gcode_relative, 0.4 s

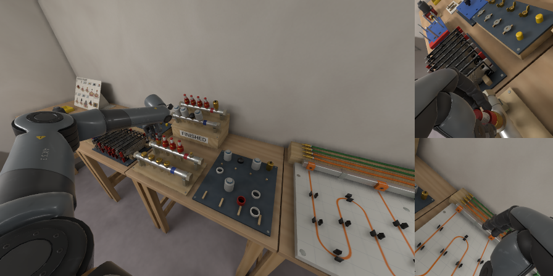R 400 -365 403, -1 0 -100, 100 0 -1, 96, tips 17 -13 122, 29 106 123, 6 107 125, -18 107 121. L 612 528 130, -3 -20 -98, -14 -97 20, 17, tips 17 -30 123, 25 -64 124, 6 -62 124, -13 -40 61. Base. Head 22 36. Camera 131 32 576, 75 31 -58, 37 -93 0

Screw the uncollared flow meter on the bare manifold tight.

T2 G91 G1 X1.4 Y0.6 Z-0.3 A0.1 B0.3 C-46.8 S2.3
T2 M100 (ring) 0.0 -1.0 -1.8
